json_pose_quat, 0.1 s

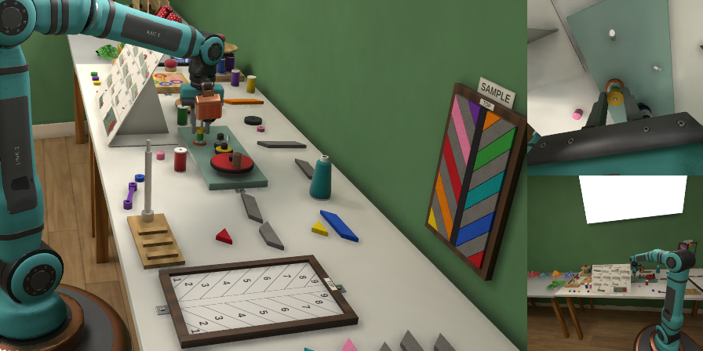R 575 67 63, 0 0 -100, 91 -41 0, 27. Base. Camera -343 -1340 690, 58 71 -41, 79 -60 8
{"arm": {"position": [0.575, 0.067, 0.063], "rotation": [0.001, 0.841, 0.541, 0.000], "gripper": 0.027}, "base": [0.000, 0.000, 0.000]}

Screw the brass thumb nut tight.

{"arm": {"rotation": [0.000, 0.845, 0.534, -0.001], "gripper": 0.000}}
